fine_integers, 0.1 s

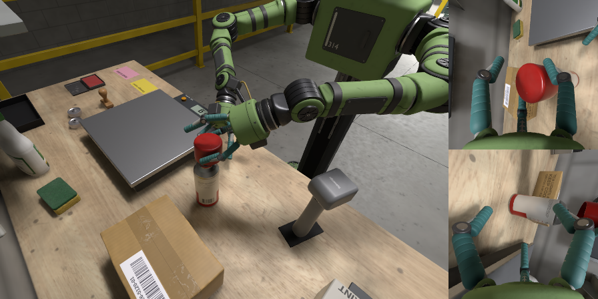R 642 -53 984, 67 57 -47, -1 65 76, 102. L 736 -18 1115, 61 -61 -50, -79 -44 -43, 73. Camera 963 283 1470, -50 -50 -71, -72 69 3
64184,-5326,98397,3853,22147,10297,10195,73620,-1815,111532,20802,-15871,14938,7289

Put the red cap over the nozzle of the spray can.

64452,-5099,98208,3920,21913,10356,10200,74012,-1748,111381,20817,-15863,14982,7096
